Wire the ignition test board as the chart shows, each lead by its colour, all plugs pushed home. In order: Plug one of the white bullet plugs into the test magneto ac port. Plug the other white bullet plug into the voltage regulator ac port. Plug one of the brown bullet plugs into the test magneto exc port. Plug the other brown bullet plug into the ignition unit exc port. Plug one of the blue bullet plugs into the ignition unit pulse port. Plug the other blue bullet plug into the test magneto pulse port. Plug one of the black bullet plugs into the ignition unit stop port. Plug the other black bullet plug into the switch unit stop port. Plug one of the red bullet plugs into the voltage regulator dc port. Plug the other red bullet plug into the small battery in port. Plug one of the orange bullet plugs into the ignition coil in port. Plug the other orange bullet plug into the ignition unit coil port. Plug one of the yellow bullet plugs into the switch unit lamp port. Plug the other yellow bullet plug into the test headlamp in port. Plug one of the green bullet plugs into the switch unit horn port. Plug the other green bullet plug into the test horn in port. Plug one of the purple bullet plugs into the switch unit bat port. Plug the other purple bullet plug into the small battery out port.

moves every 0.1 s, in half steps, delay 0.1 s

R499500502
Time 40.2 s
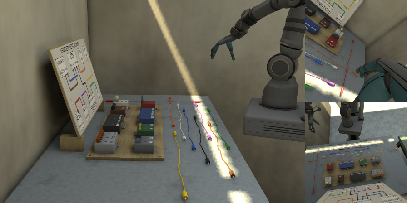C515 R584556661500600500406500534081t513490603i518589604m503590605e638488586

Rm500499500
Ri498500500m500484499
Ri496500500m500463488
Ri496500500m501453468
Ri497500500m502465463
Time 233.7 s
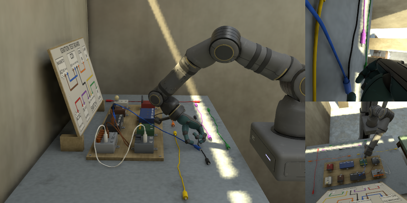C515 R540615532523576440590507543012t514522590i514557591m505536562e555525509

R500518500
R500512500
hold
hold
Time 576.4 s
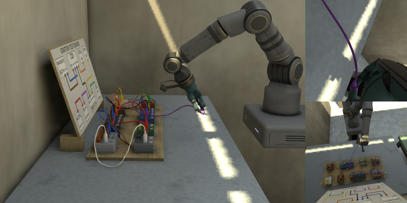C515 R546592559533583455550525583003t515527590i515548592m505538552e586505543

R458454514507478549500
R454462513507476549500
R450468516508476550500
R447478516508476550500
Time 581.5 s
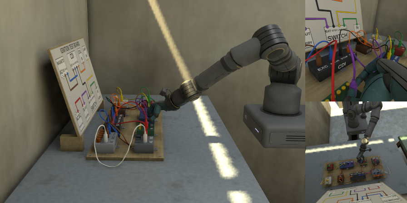C515 R495604563439577480467499594003t517527591i515548592m505538552e590524518

hold
R497506501t499512494i502489494
R499502502500500500500t499500500i500499500
R499500502t500499500i500501500
R498496503501500498500t500498500i498502500
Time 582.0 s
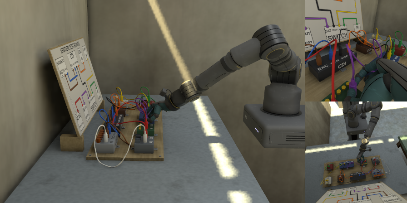C515 R495604563439577480467499594003t517527591i517548592m505538552e590524518

R499494502506494490500t500498500i499503500
R497492501512486477500t500497500i499503500
R497488501516480467500t499496500i499505499m500499504
R497484501517476461500t498498500m500498506
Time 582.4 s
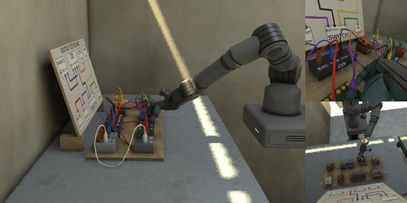C515 R495604563443580480465498594008t517524591i515551592m505538552e589522520

R496482502519476460500t498501500m500499507
R496480502519474460500m500500505
R497480501519474460500t499502500m500500504
R497478501517476461500
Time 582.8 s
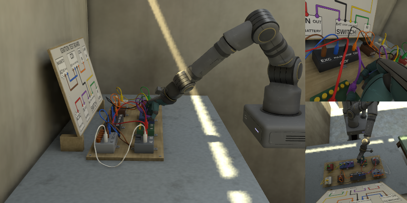C515 R495602563463591483453497588010t515523591i515555592m505536560e586512532

R497482501513482473500
hold
hold
hold
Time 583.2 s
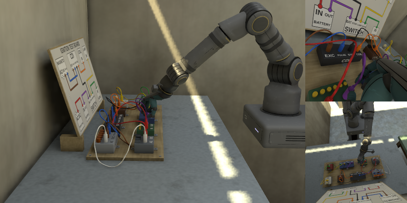C515 R496600563480597487444499583009t515524591i515555592m505536562e584507541

hold
hold
R498500499t500504500i501495500
R497500498
Ri500495500
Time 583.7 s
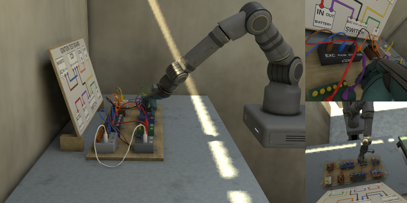C515 R496599563481597487443499582008t515525591i515554592m505536562e584507542

Rt500502500i500495500
Ri500495500
Rt500502500i501495500
R502500501t500503500i501495500
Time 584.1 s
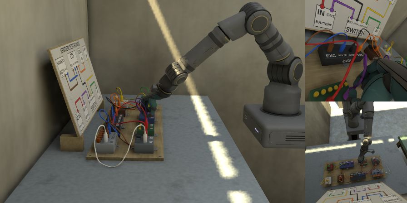C515 R495600563481597487443499582001t515529591i515547592m505536562e583507542

R503500502t500504500i500499500
R505500503t501505497i501495497
R505502503501500498500t502515491i503486490m500500498
R503504502t503522484i505479482m500500497
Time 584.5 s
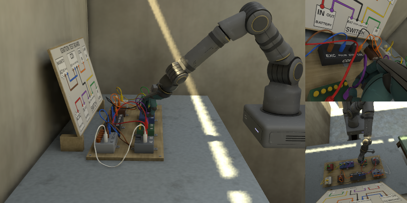C515 R496599563481597487443499582000t515530591i516545592m505536562e584507542

R502506501t504524482i506478480
R502508501t503522485i505479483m500500497
R501512503t504524482i506478480
R501514503i506477480m500500497
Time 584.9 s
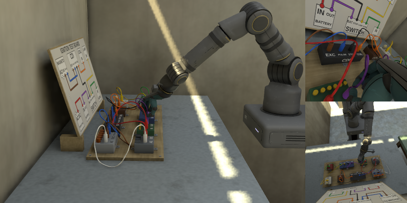C515 R496599563481597488443499582000t515530591i516545592m506536559e584507541

R501518503
R499520502m500500497
R500522500
R500524500
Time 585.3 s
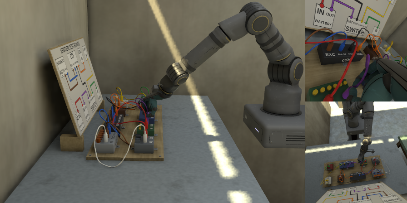C515 R496600563480597488443499582000t515531591i516545592m506536555e584507541

R500524500m500501499
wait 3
R499514502500500500500t503521485i505479483
R499510502t501511493i502491492m500500503
R499504502t499497498i499506498m500500506
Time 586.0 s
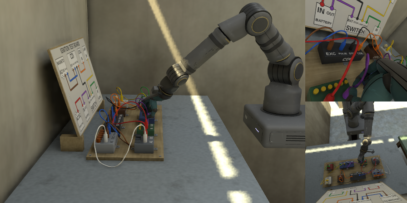C515 R496601563480597488443499582000t515531591i516545592m506537554e583508541

R499500502t499491501i498511500m500501506
R504492505t498490502i498512501m500500505
R509486508t499493501i499508501m500499503
R517482511t500498500i500502500m500499502
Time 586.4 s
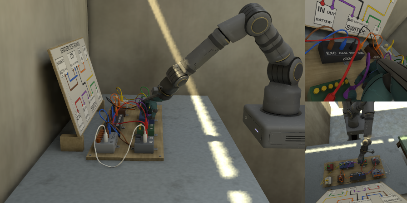C515 R496601563480597488443499582010t515524591i515555591m506537560e583508541

R520476513
R525452516
R528426520
R526404519
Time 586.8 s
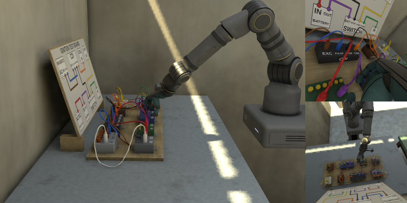C515 R498599565480597488443499582012t514522591i514557591m506536562e586505542

R524398515
R519408512
R514424511
R507450507
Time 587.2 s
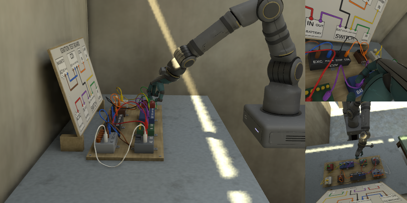C515 R502583567480597488443499582012t514522591i515557591m506536562e595497548

hold
hold
hold
hold
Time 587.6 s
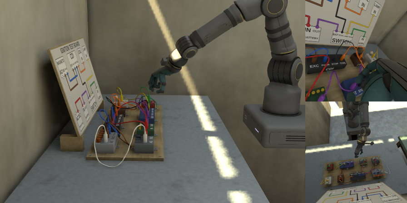C515 R503577568480597488443499582012t514522591i515557591m506536562e598494551

R525480502t499497500i499503500
R552460500t499492500i499508500
R585438500t498488501i498513501
R609428500t499484507i499516508
